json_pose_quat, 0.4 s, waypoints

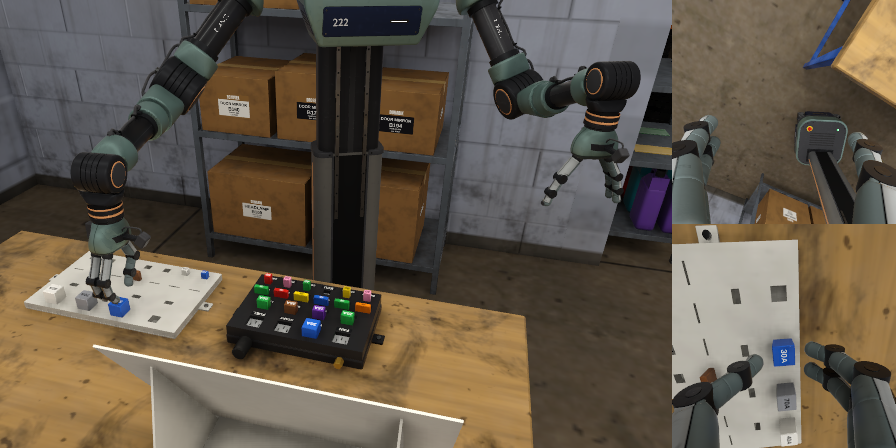R 470 -572 62, 6 -3 -100, 90 -44 6, 41, tips 0 -30 145, 12 29 147, -12 28 146. L 511 351 205, 0 0 -100, 0 -100 0, 126, tips 0 75 145, 12 -74 147, -12 -74 147. Base. Camera 1380 -331 678, -86 17 -48, 19 98 1
{"right": {"position": [0.470, -0.572, 0.062], "rotation": [0.026, 0.849, 0.528, 0.017], "gripper": 0.041, "thumb": [0.000, -0.030, 0.145], "index": [0.012, 0.029, 0.147], "middle": [-0.012, 0.028, 0.146]}, "left": {"position": [0.511, 0.351, 0.205], "rotation": [0.000, 1.000, 0.000, -0.001], "gripper": 0.126, "thumb": [0.000, 0.075, 0.145], "index": [0.012, -0.074, 0.147], "middle": [-0.012, -0.074, 0.147]}, "base": [0.000, 0.000, 0.000]}

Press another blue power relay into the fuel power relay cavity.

{"right": {"position": [0.467, -0.580, 0.050], "rotation": [0.029, 0.849, 0.528, 0.016], "gripper": 0.040, "thumb": [0.000, -0.029, 0.145], "index": [0.012, 0.027, 0.146]}, "left": {"position": [0.511, 0.352, 0.204]}}
